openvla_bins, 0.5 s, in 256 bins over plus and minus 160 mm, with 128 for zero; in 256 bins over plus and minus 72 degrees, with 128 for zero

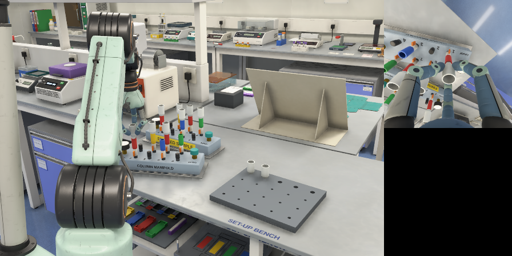R -204 9 1307, 3 93 38, -87 -16 47, 18, tips 0 -15 145, 15 9 145, -15 9 146. Base. Camera 635, -4 -93 -37

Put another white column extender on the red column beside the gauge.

128 140 132 128 128 128 6 128 130 126 126 127 126 130 127 126 128 128 128
